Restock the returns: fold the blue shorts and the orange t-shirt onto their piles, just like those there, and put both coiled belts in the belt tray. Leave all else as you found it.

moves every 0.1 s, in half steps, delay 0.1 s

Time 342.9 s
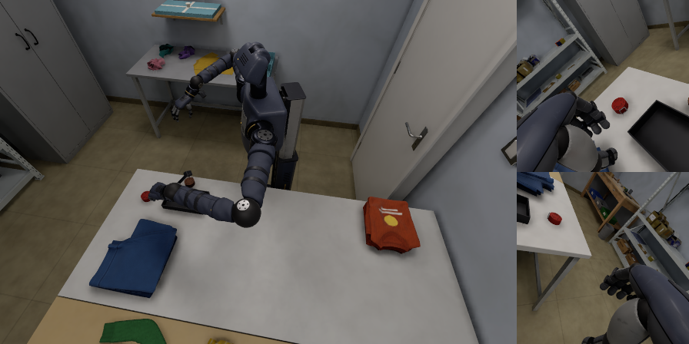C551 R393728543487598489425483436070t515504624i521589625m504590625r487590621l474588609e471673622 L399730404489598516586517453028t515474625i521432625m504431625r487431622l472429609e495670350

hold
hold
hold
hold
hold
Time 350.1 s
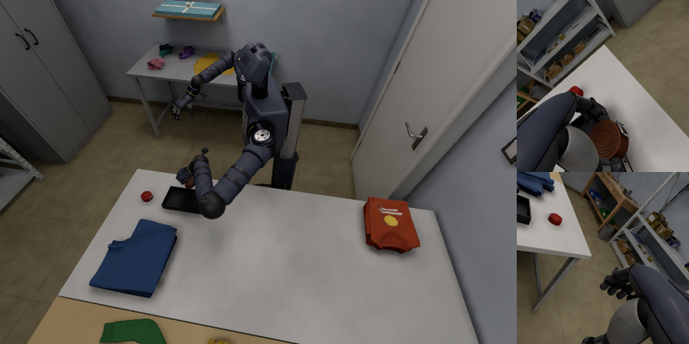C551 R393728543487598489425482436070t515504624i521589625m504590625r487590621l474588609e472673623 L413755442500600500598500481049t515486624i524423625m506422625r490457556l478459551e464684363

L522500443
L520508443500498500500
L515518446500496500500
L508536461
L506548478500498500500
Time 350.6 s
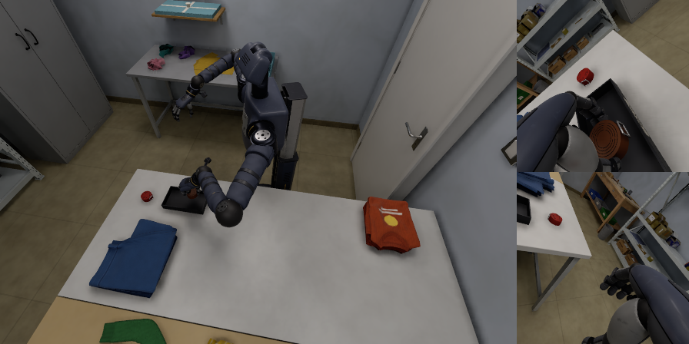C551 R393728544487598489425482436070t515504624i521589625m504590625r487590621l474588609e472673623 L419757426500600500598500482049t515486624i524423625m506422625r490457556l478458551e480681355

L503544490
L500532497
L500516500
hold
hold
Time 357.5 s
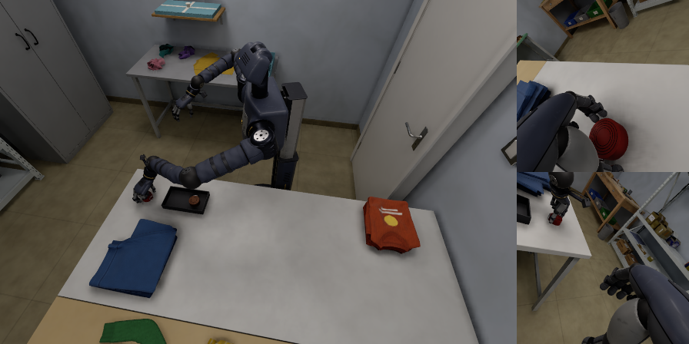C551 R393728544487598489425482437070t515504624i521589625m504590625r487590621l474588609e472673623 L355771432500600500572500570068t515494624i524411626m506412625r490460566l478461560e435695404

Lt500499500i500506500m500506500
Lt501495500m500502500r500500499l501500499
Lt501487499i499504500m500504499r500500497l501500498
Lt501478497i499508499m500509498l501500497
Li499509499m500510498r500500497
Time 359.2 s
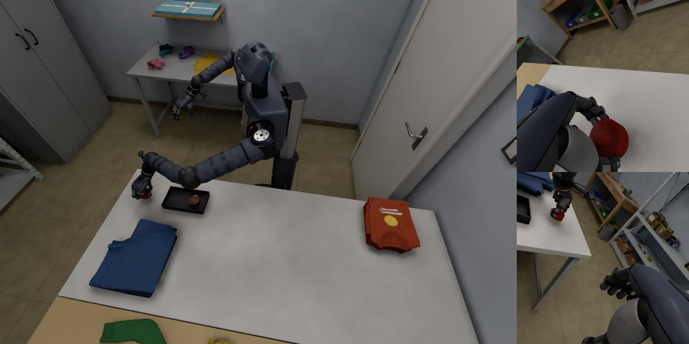C551 R393728544487598489425482436070t515504624i521589625m504590625r487590621l474588609e472673623 L355762431500600500572500569048t515484624i524421625m506421625r490459557l479460552e435691401

L548472497500516500500r500498499l500499499e520476447
L555486496500520500500e525480446
L558494494500520500500
L560498493502518499500
L560500493500518497500
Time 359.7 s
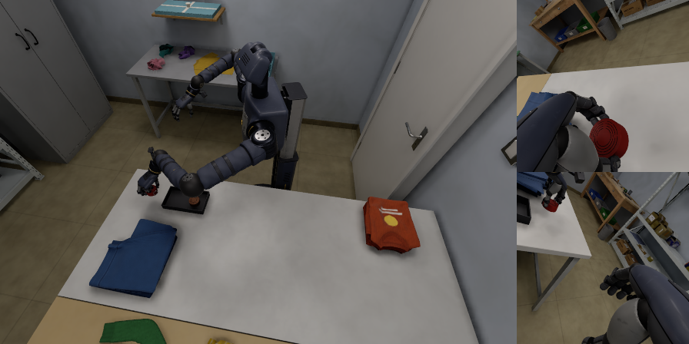C551 R393728544487598489425482436070t515504624i521589625m504590625r487590621l474588609e472673623 L368755430499600500582501557048t515484624i524421625m506421625r490457556l478458551e442686387

L560500493499518498500
L558498494500518500500e535490456
L558500494502518499500e536490458
L558498494502518499500e535494464
L560502493499518498500e538494461
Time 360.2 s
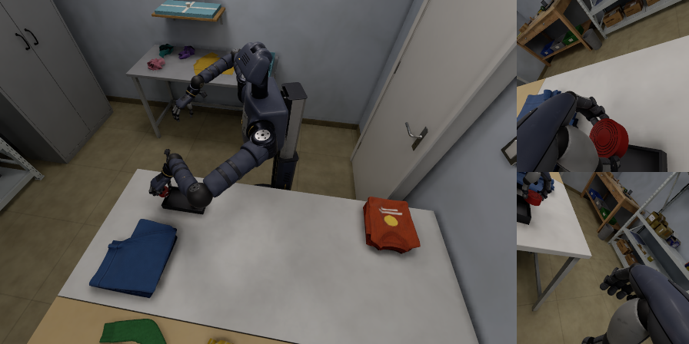C551 R393728544487598489425482436070t515504624i521589625m504590625r487590621l474588609e472673623 L384755429499600500591500542048t515484624i524421625m506421625r490457556l478458551e451684374

L558510494500518500500e536498468
L552518496500514500500
L538534497500510500500
L520546497502508499500
L509546498
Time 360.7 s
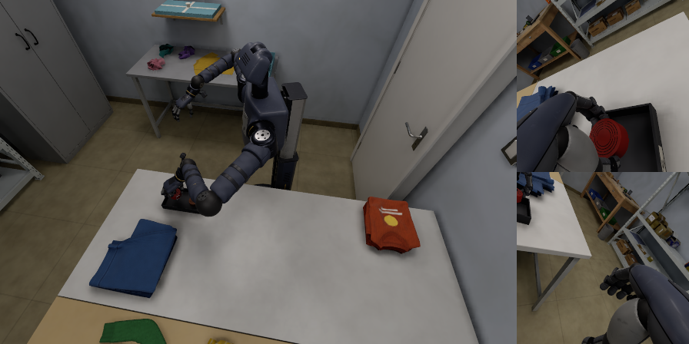C551 R394728544487598489425482436070t515504624i521589625m504590625r487590621l474588609e472673623 L398759427499600500596501529048t515484624i524421625m506421625r490457556l478458551e460685367

L502532499500502500500
L498516501
hold
hold
hold
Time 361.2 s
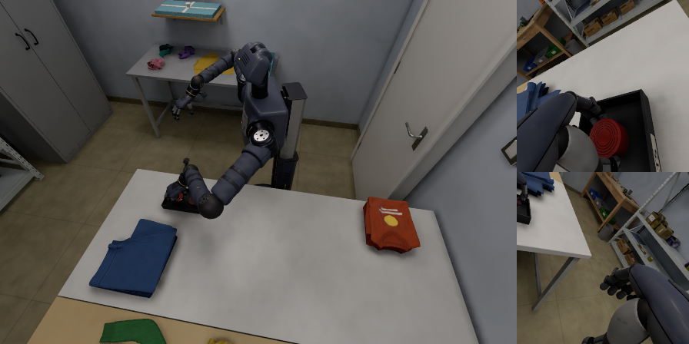C551 R393728544487598489425482436070t515504624i521589625m504590625r487590621l474588609e472673623 L399767427500600500596500526048t515484624i524421625m506421625r490457556l478458551e460689367

L502506499
L504512499
L503516500
L500514500
hold
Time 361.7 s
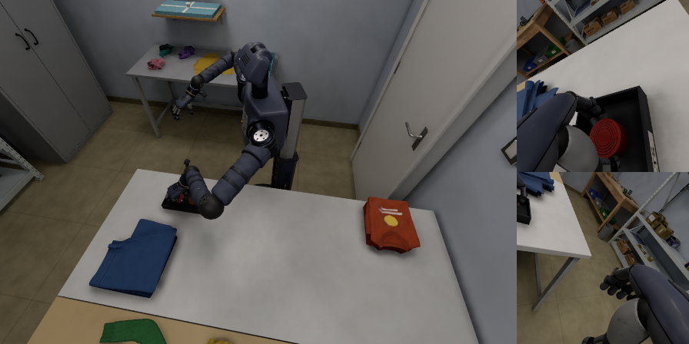C551 R393728544487598489425482436070t515504624i521589625m504590625r487590621l474588609e472673623 L399769427500600500596500526048t515484624i524421625m506421625r490457556l478458551e461691367

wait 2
L502502499t500485497i499508499m500508498
Lt500495500i500503500m500503500
Lt500501500i500499500m500499500
Lt500502500i500498500m500498500
Lt500503500i500496500m500497500
Lt500504500i500496500m500496500
Lt500506500i500495500m500495500r500502504l500502504
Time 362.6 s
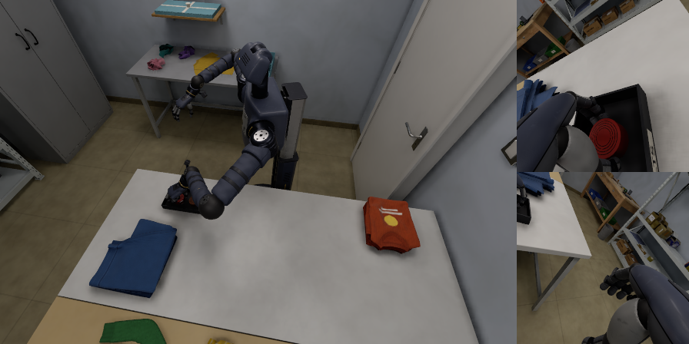C551 R393728544487598489425482436070t515504624i521589625m504590625r487590621l474588609e472673623 L399770427500600500596500526053t515487624i524418625m506419625r490457556l478458551e461691367

Lt500504500i500497500l500501503
Lm500498500r500502507l501502506
Li499500500
Lr500500504l500500503
Lr500500502l500500502
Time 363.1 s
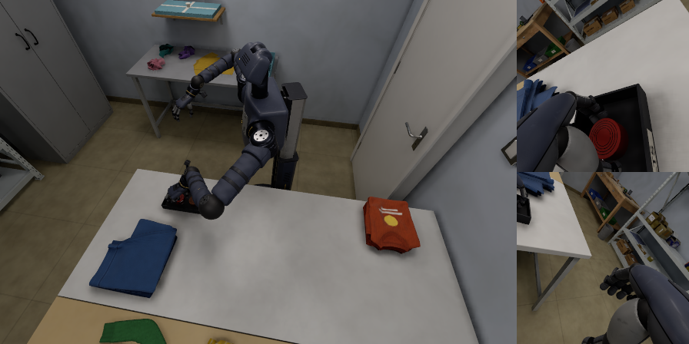C551 R393728544487598489425482436070t515504624i521589625m504590625r487590621l474588609e472673623 L399770427500600500596500527063t515492624i524414625m506414625r490459562l479460556e461691367

Lr500500502l500500502
Lr500500502l501501502
hold
L500498500
L500488500e496488501
L500476500
L500462500
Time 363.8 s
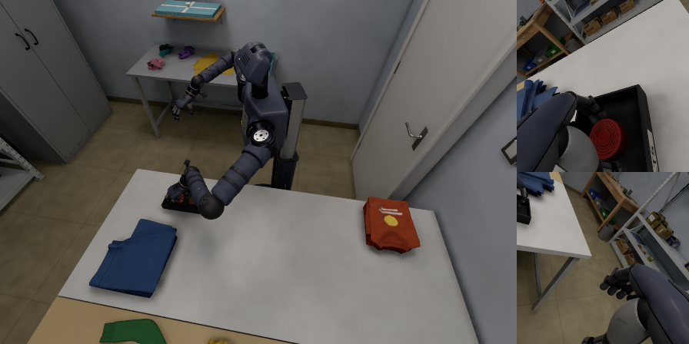C551 R393728544487598489425482436070t515504624i521589625m504590625r487590621l474588609e472673623 L399769427499600500596500526063t515492624i523414625m506414625r490459566l479461559e460690367

L500450500
L500444500498498501500
L500444500498498504500
L500446497498496507500e504474492
L499448496498496507500e504474492
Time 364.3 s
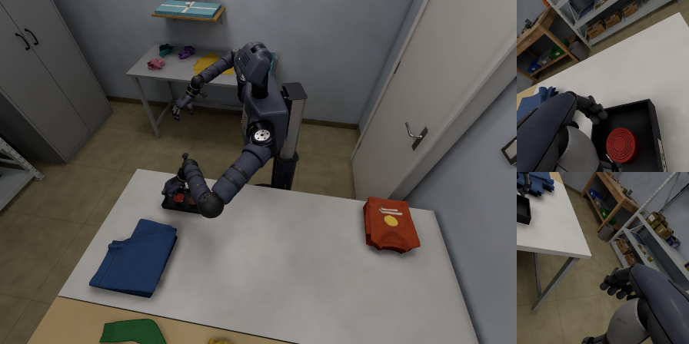C551 R393728544487598489425482436070t515504624i521589625m504590625r487590621l474588609e472673623 L399756427498600499596502527063t515492624i523414625m506414625r490459566l479461559e461684365

L499458496498498507500e504480495
L499470496498498504500
L499484498
hold
L500500500
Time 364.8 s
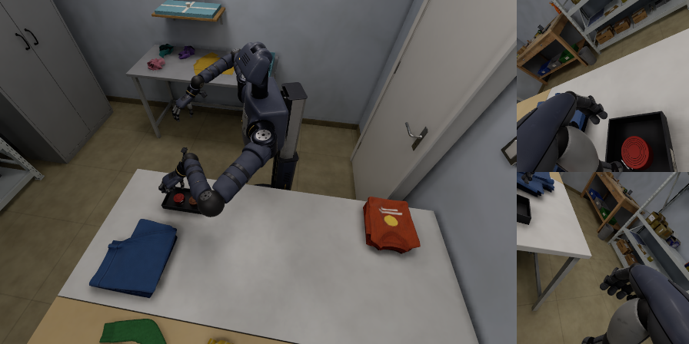C551 R393728544487598489425482436070t515504624i521589625m504590625r487590621l474588609e472673623 L399746426493600498595507530063t515492624i523414625m506414625r490459566l479461559e462680364

hold
L500500497t500496500i500504500m500504500
L492498489500498503500t500495500i500505500m500505500
L482494476500496503500t500495500m500505500
L471492462499494506500t500495500i500505500m500505500
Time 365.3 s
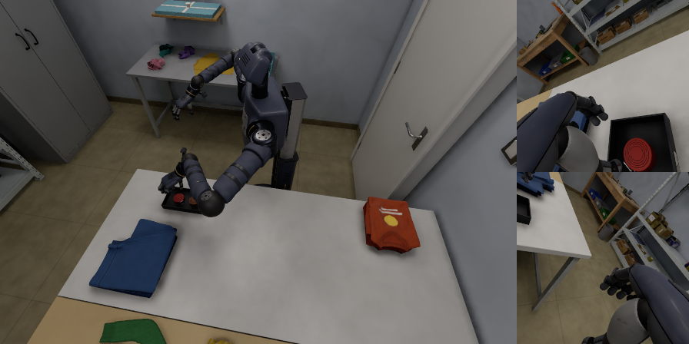C551 R393728544487598489425482436070t515504624i521589625m504590625r487590621l474588609e472673623 L398746424492600497595508531056t515489624i523418625m506418625r490459566l479461559e462680364

L464490452498494507500t500496500i500505500m500505500
L460490447496494508500t500496500i500505500m500505500
L460490447496492508500t500496500i500505500m500505500
L459492448496492508500t500496500i500505500m500505500e508494494
L459494448496494508500t500496500i500505500m500505500e505492496
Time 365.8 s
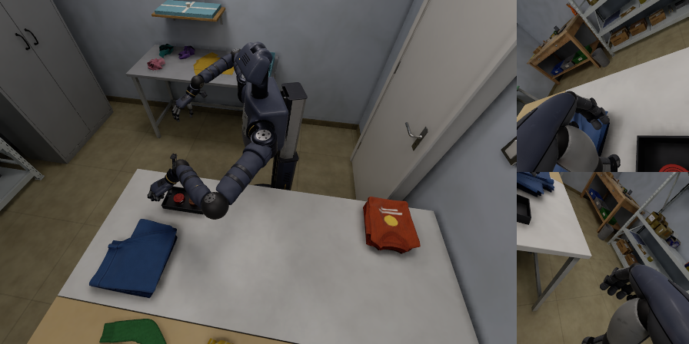C551 R393728544487598489425482436070t515504624i521589625m504590625r487590621l474588609e472673623 L387743411487599494592515536043t515483624i523425625m506425625r490459566l479461559e466679361

L460494447497494510500t500496500i500505500m500505500e508494494
L462496446497492510500t500496500i500505500m500505500
L460496447498492507500t500496500i500505500m500505500
L460498447498492507500t500496500i500505500m500505500
L460500447496494508500t500496500i500505500m500505500
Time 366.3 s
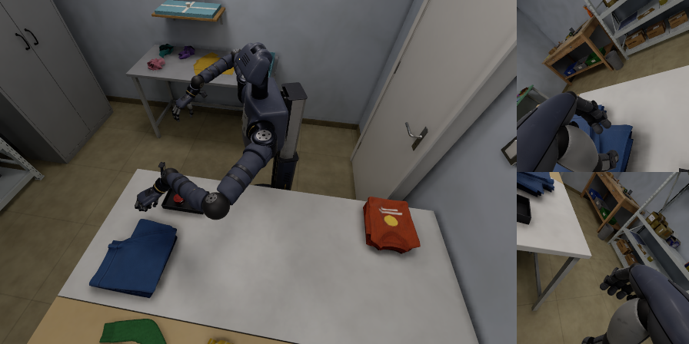C551 R393728544487598489425482436070t515504624i521589625m504590625r487590621l474588609e472674623 L376742396480598490588522542029t515477624i523433626m506433625r490459566l479461559e467678361

L460500447496494508500t500495500i500505500m500505500
L460502447496494505500t500495500i500505500m500505500
L460504447498496504500t500495500i500505500m500505500e486498508
L459504448496496505500t500495500i500506500m500505500
L459502448498494507500t500495500m500504500
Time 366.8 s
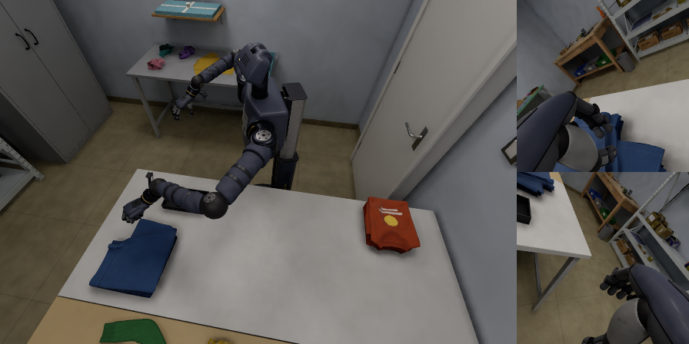C551 R393728544487598489425482436070t515504624i521589625m504590625r487590621l474588609e472674623 L364742381476596486584528546015t515470624i523440626m506440625r490459566l479461559e466679362

L460506447498494507500t500495500
L460508447496496505500t500495500
L460508447496496505500t500498499i500501499m500502499
L460508447496494505500t500493497i500504498m500504498r500500499l500500499
L462510449496494505500t499498500i500499500m500499500r500501500l500500501
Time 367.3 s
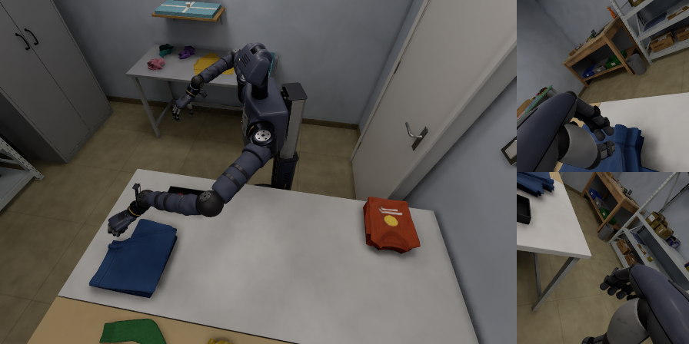C551 R393728544487598489425482436070t515504624i521589625m504590625r487590621l474588609e472674623 L353744366472594483581533549004t516464624i523445625m506444625r490459566l479461559e461681365

L463512448498494507500m500498501e472512523
L463518448498496507500m500498501r500500501l500500501e470514527
L467528452496496505500
L474542462497496502500
L482550473497496502500
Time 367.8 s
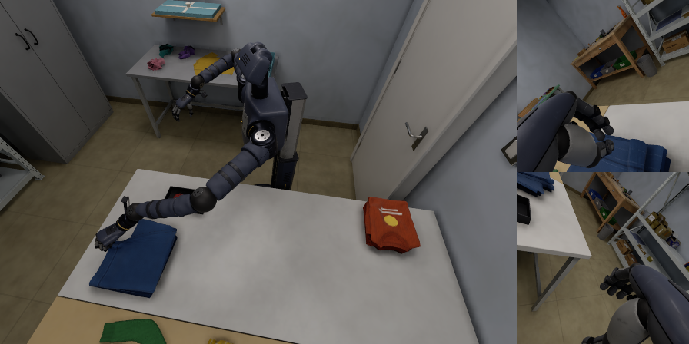C551 R393728544487598489425482437070t515504624i521589625m504590625r487590621l474588609e472673623 L343750353468593479577538551004t515462624i523443625m506444625r490460566l479461560e454686372

L490546487
L498536497
L502518499
hold
hold
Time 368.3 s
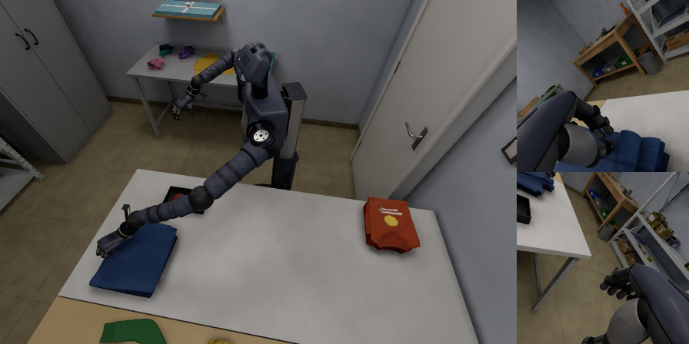C551 R393728544487598489425482436070t515504624i521589625m504590625r487590621l474588609e472673623 L341759350468592477576539552004t515462624i523443625m506444625r490460566l479461560e450693379

hold
L499500506
L500500510502500499500
L500500517
L500500520502500499500
L501500522503500498500
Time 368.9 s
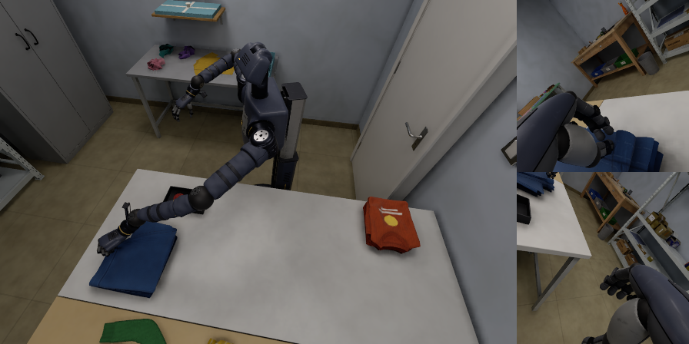C551 R393728544487598489425482436070t515504624i521589625m504590625r487590621l474588609e472673623 L341759353468592478576538552004t515462624i523443625m506444625r490460566l479461560e450693378

L501500522502500496500
L502500519502500496500
L501502522502500496500
L503502520504500495500e497490502
L504502522504500495500e494488502
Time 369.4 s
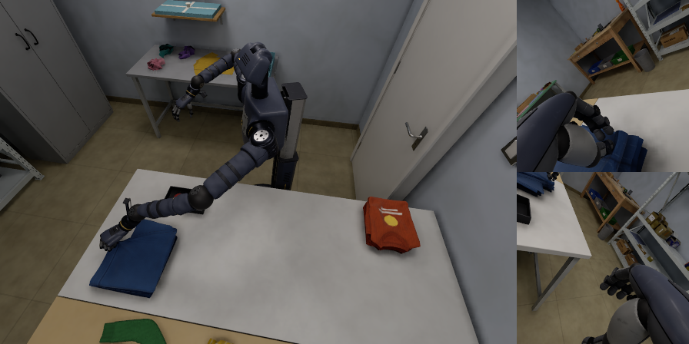C551 R393728544487598489425482436070t515504624i521589625m504590625r487590621l474588609e472673623 L342760359472594480577534553003t514462624i523443625m506444625r490460566l479461560e449693378

L502502523504500495500t501501500
L501502522
L502502516503500498500
L504502512503500498500
L502500506
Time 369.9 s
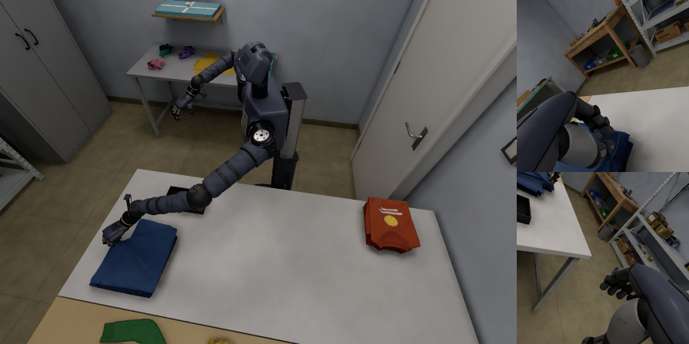C551 R393728544487598489425482436070t515504624i521589625m504590625r487590621l474588609e472673623 L342760364475595483579530554004t515463624i523443625m506444625r490460566l479461560e449691379

hold
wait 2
L501494504
L503486510
L506478515
L510472517500502500500
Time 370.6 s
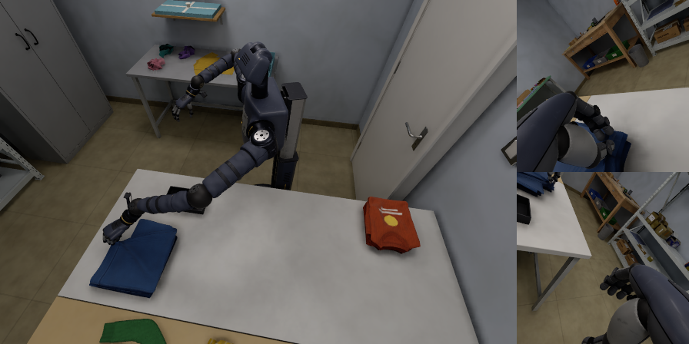C551 R393728544487598489425482436070t515504624i521589625m504590625r487590621l474588609e472673623 L343759366476596483579530554004t515463624i523443625m506444625r490460566l479461560e449690378

L512468516500502497500
L515468514
L517468512502502499500
L519470508
L516476505
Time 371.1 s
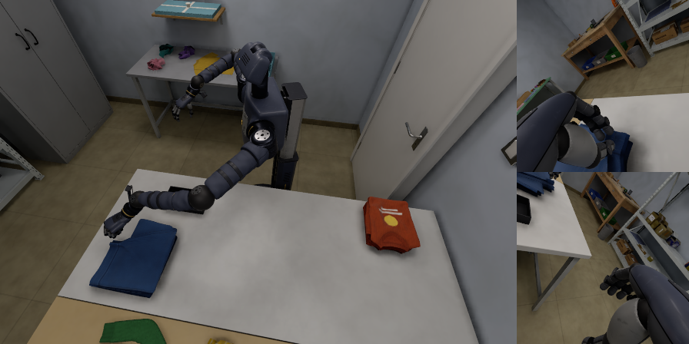C551 R393728544487598489425482436070t515504624i521589625m504590625r487590621l474588609e472673623 L346751370476596484580529553004t515463624i523443625m506444625r490460566l479461560e452685373

L512482503
L507492502
L503498500
hold
hold
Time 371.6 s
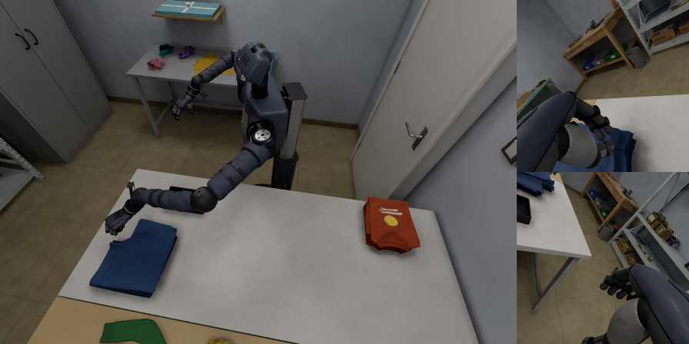C551 R393728544487598489425482436070t515504624i521589625m504590625r487590621l474588609e472673623 L349747371476596484580528553004t515463624i523443625m506444625r490460566l479461560e455683370

L508492511500504500500t500504500i500496500m500495500e505486494
L518482524500508500500t500513500i500487500m500487500
L526470538500510500500t500521500i500484500m500482500
L533466548500512500500t500526500i500480500m500478500
L535464554498514501500t500527500i500473500m500474500
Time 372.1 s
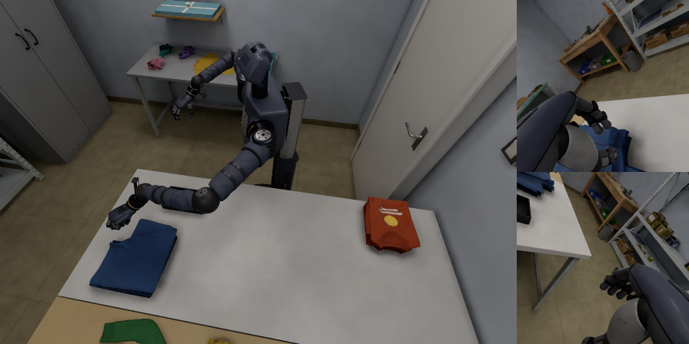C551 R393728544487598489425482436070t515504624i521589625m504590625r487590621l474588609e472673623 L354742377475596486583529548033t515478625i523430625m506429625r490460566l479461560e458680367

L536464555498514501500m500480500
L536466558501514502500
L536468558501514502500
L534472559498514501500e513482490
L534474559498514501500m500499500
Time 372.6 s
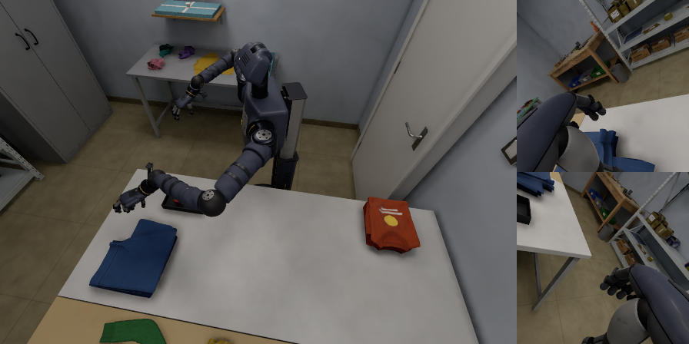C551 R393728544487598489425482436070t515504624i521589625m504590625r487590621l474588609e472673623 L363733393472595488588531537079t515501624i523406625m506406625r490460566l479461560e464676362

L536476561500514500500
L535480564500516500500
L535482564500518500500
L534482562501518502500
L534482562501516502500e497488500
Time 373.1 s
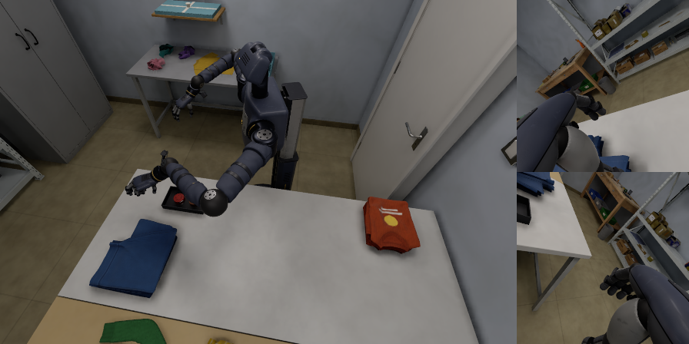C551 R393728544487598489425482436070t515504624i521589625m504590625r487590621l474588609e472673623 L373727410469595492592532523080t515501624i523406625m506406625r490460566l479461560e466674361

L535482564500516500500
L534482565500518500500
L534486565500518500500
L534486565501516502500
L533488568501516502500
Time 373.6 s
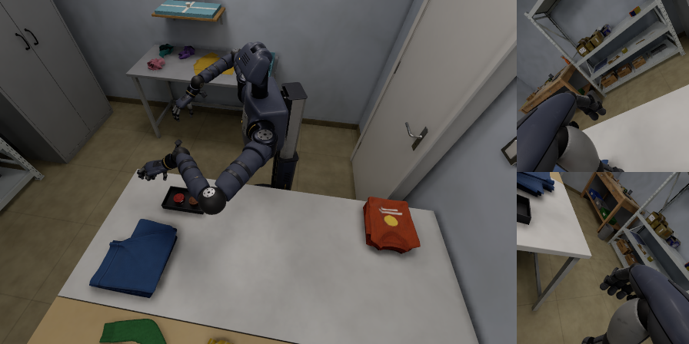C551 R393728544487598489425482436070t515504624i521589625m504590625r487590621l474588609e472673623 L383722427467594497594533508080t515501624i523406625m506406625r490460566l479461560e465672362

L534490565500516500500e479492516
L532490566498518501500e476488518
L532492566498518501500
L534496565501516502500
L527498552501512502500
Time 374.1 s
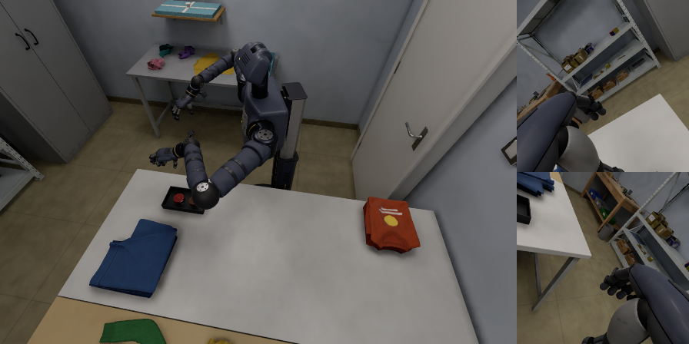C551 R393728544487598489425482436070t515504624i521589625m504590625r487590621l474588609e472673623 L392720446466594502594534493080t515501624i523406625m506406625r490460566l479461560e459671366

L518498537500508500500
L507498520500506500500
L502500506
hold
hold
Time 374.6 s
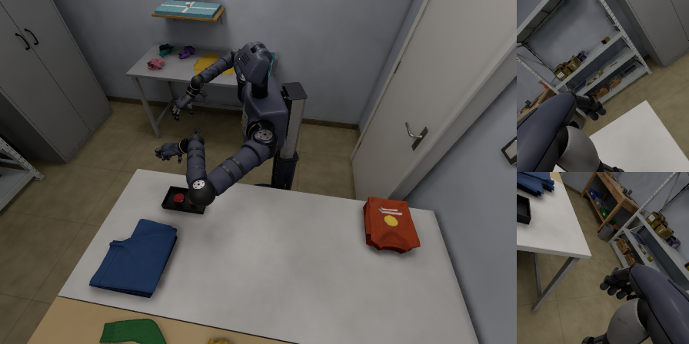C551 R393728544487598489425482436070t515504624i521589625m504590625r487590621l474588609e472673623 L395719453466594504593535487080t515501624i523406625m506406625r490460566l479461560e455672369

hold
hold
hold
hold
hold
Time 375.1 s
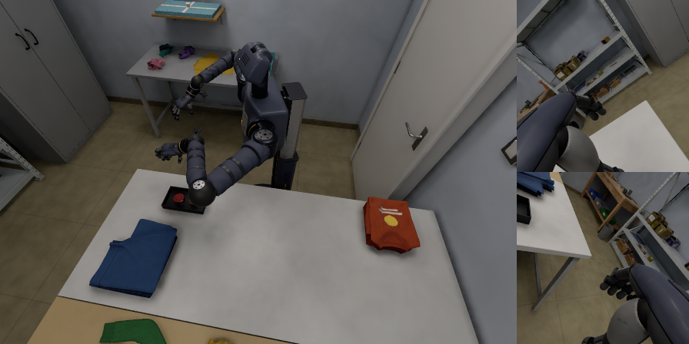C551 R393728544487598489425482436070t515504624i521589625m504590625r487590621l474588609e472673623 L395719453466594504593535487080t515501624i523406625m506406625r490460566l479461560e455672369

done
